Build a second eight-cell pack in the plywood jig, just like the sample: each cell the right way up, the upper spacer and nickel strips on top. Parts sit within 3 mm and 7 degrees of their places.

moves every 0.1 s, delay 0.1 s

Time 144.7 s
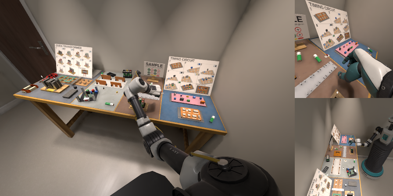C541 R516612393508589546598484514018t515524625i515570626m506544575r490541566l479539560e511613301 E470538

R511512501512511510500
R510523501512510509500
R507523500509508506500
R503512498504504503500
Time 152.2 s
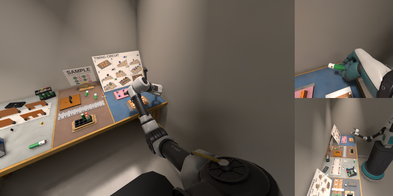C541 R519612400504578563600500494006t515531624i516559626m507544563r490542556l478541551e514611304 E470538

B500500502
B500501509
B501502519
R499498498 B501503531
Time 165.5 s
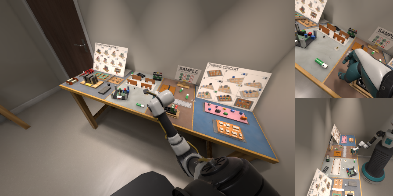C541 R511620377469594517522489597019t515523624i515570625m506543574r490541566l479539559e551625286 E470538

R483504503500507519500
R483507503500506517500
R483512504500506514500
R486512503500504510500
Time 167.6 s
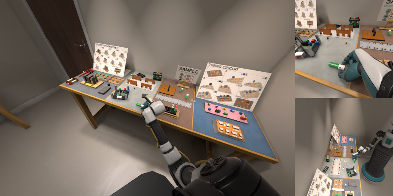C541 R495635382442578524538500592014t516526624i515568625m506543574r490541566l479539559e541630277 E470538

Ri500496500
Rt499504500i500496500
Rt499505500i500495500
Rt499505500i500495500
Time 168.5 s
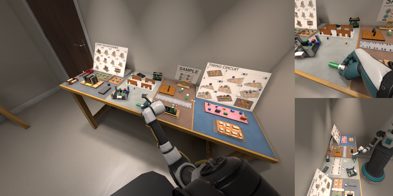C541 R495635382442578524538500592004t516532625i516560625m506543572r490541564l479539558e541630277 E470538

Rt499507498i501494498m500500497r500500497l501501498
Rm500500497l501500498
Ri501493498m500500497r500500497l500500498
Rm500500497r500501497l500500498
hold
R500492499m500500497r500501498l500501498
R500480499
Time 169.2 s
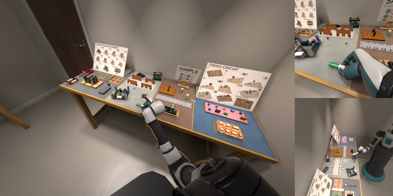C541 R495635382442578524538500592005t516532624i515561625m506544566r490541559l479540553e541630277 E470538

R503470499500500496500
R508467498498499489500t501507498m500501499r500501499l500501499
R513471497496498484500
R515477497495497482500t501508498i501492498
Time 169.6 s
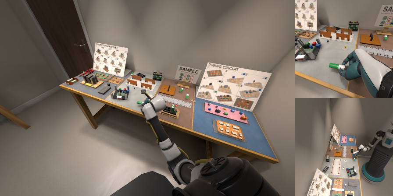C541 R497626381447582523538499593005t515532624i515561625m506544564r490542557l478541552e539628282 E470538

R516482497495497482500t501510497i501490497
R516485497495498481500t501512496i502488496m500500499r500501499
R515486497495498481500t502514496i502487496
R514487497495497481500t502511496i502488496
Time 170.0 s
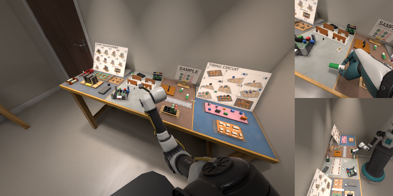C541 R505619380469594515534496594005t515533624i515561625m506545564r490543557l478541551e535625290 E470538

R515488497495497481500t501513496i502487496
R516489497495498481500t500508498i501492498
R515489497495498482500t500507498i501493498
R515489497495497482500t501507498
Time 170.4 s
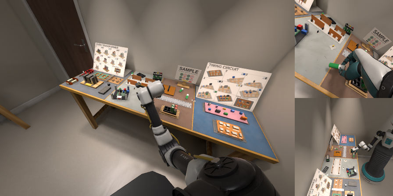C541 R512615379494600507529495595005t516533624i515561625m506545563r490543556l478541551e529621296 E470538

R515489497495497481500
R515489498495498481500m500500501
R515489497495498481500
R516489497496497481500
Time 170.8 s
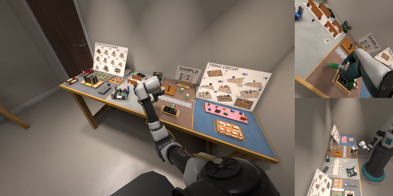C541 R520612378520598500524495597005t516532624i515561625m506545563r490543556l478541551e524618299 E470538

R516490497496497481500
R516490497495498482500
R515491497495498482500
R516492497495498481500
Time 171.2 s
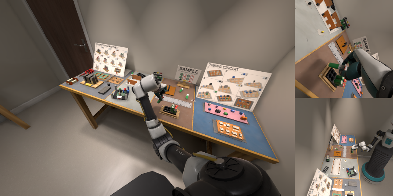C541 R527608377545589495519496598005t516532624i515561625m507545564r490543556l478541551e522617301 E470538

R516494496495497481500
R517496496495497481500
R517503496496498483500
R515513496497498486500
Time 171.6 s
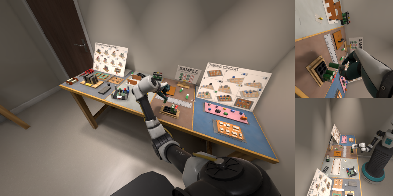C541 R535605376567574491515499599005t516532624i515561625m507545564r490543556l478541551e522617300 E470538

R512520496498499491500
R507521496
R503516497
hold
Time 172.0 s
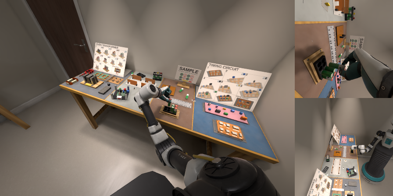C541 R541612375577563490513500599005t516532624i515561625m507545564r490543556l478541551e526621295 E470538

R500500499
hold
hold
R503500497500500502500
R506501496501500504500
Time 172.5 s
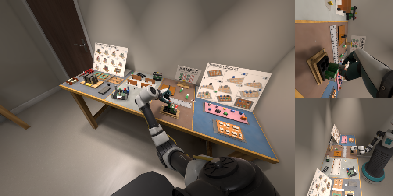C541 R541615375577563490513500599005t516532624i515561625m507545564r490543556l478541551e527622294 E470538

R506502496
R503502498
R500503499500500501500
R499502499
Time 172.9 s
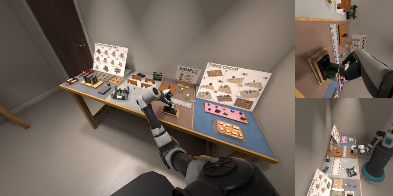C541 R543616374574566490513499599005t516532624i515561625m507545564r490543556l478541551e530623293 E470538

R499502498
R499502498
R499503499
R500503499
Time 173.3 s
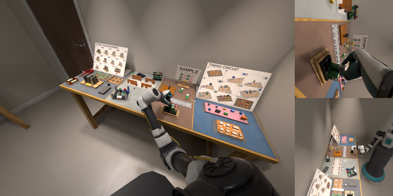C541 R543618374574567490513500599005t516532624i515561625m507545564r490543556l478541551e530623292 E470538

R500502499
hold
hold
hold
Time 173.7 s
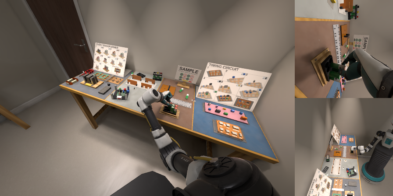C541 R543619374574567490513500599005t516532624i515561625m507545564r490543556l478541551e531624292 E470538

R499500499
R499503499
R500506498
R500505498t501505499i501494498
R500503499t500502500i500498500
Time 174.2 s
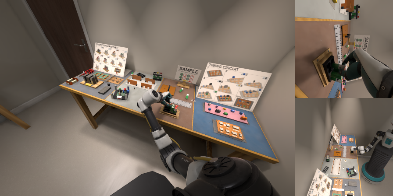C541 R543622374574567490513500599005t516532624i515561625m507545564r490543556l478541551e531624291 E470538

Rt500499500i500501500
Rt500497500i500503500
Rt500495500i500505500
Rt500495500i500506500m500501503r500498503l500499501
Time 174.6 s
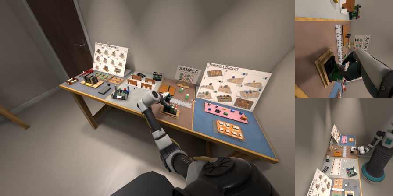C541 R543622374574567490513500599009t516530624i515563625m507545564r490543556l478541551e531624291 E470538

Rt499497500i499504500m500500504r500497504l501498505
Rm500499504r500498506l500499504
Rm500497505l500499503
Ri500499500m500498505l500500502
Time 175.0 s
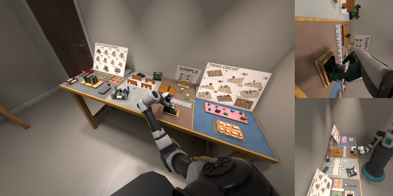C541 R543622374574567490513500599015t515526624i515569626m507544568r490540561l478540555e531624291 E470538

Rr500500502
Rr500500502l501500502
Rm500501502r500500502
Rr500500502l500500502
R499493498
R499485498l500500501
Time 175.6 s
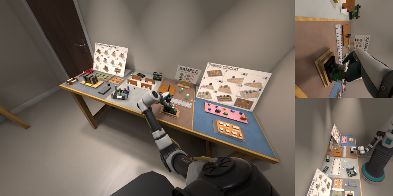C541 R543622374574567490513500599014t515526624i515568626m507543573r490540565l479539558e531624291 E470538

R500476499
R500470499
R500465499t500497500i500502500
R499461498
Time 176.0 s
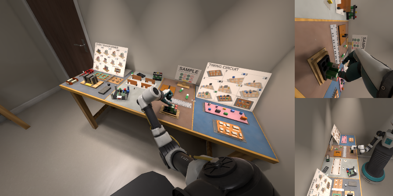C541 R543615374574567491513500599014t515526624i515568626m507543574r490540566l479539559e530622294 E470538

R499467498
R499482499
R500493499
hold
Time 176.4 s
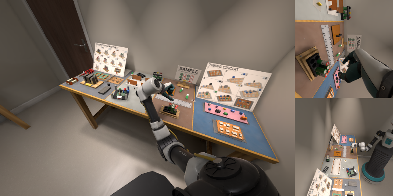C541 R543603374574567491513500599018t515523624i515570626m507543574r490540566l479539559e528618300 E470538

hold
hold
B503499501
B509497503
B516494504
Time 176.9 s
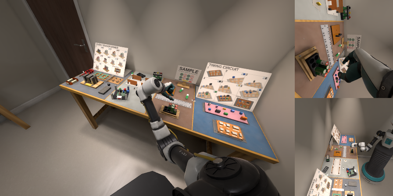C541 R543603374574567490513500599018t515523624i515570626m507543574r490540566l479539559e527618300 E470538

B523492506
B529490508
B534488509
B539486510
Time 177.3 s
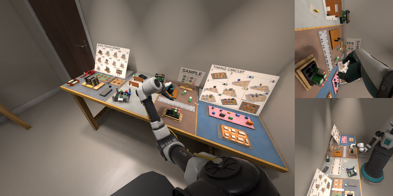C541 R543603375574567491513500599018t515523624i515570626m507543574r490540566l479539559e527618300 E470538

B544484512
R499499500 B547483513
B549483513
B550483514
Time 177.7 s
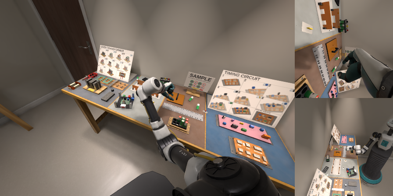C541 R543603374574567490513500599018t515523624i515570626m507543574r490540566l479539559e527618302 E470538

B552482514
B551482514
B550482514
B549483513
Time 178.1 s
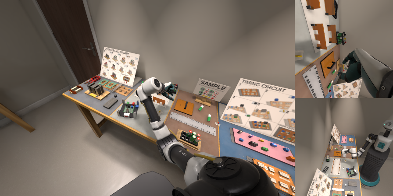C541 R543603374574567490513500599018t515523624i515570626m507543574r490540566l479539559e528618299 E470538

B546484512
B542485511
B538486511
B533488509
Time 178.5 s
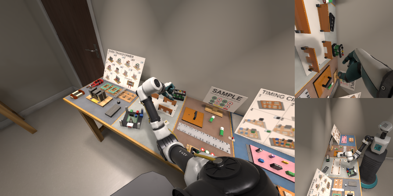C541 R543603374574567490513500599018t515523624i515570626m507543574r490540566l479539559e528618299 E470538

B527491507
B520493505
B514495504
B507497502
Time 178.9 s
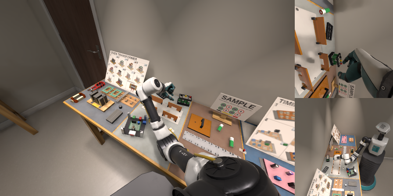C541 R543603373574567490513500599018t515523624i515570626m507543574r490540566l479539559e528618298 E470538

hold
hold
hold
hold
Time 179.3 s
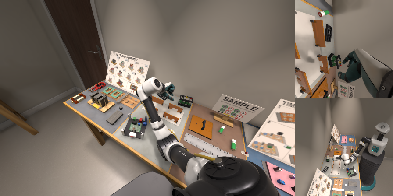C541 R543603374574567490513500599018t515523624i515570626m507543574r490540566l479539559e528619299 E470538

R498499501499499500500
R495501505496493500500
R491503509494486500500
R489504512492483501500
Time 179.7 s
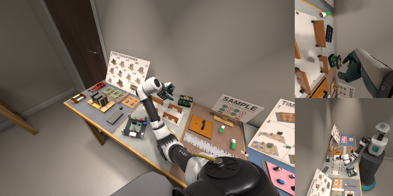C541 R542603375574567491510502600018t515523624i515570626m507543574r490540566l479539559e527618300 E470538

R488505512492482501500
R489504513492481501500
R489505513493481501500
R489504513494481501500
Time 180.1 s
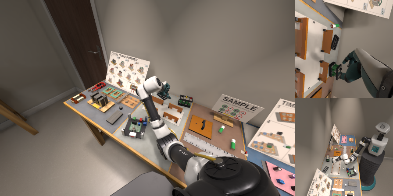C541 R538606381574567502484514598018t515523624i515570626m507543574r490540566l479539559e528618301 E470538

R488505513494481501500
R488505513494481502500
R488505514495481502500
R488505514496481503500
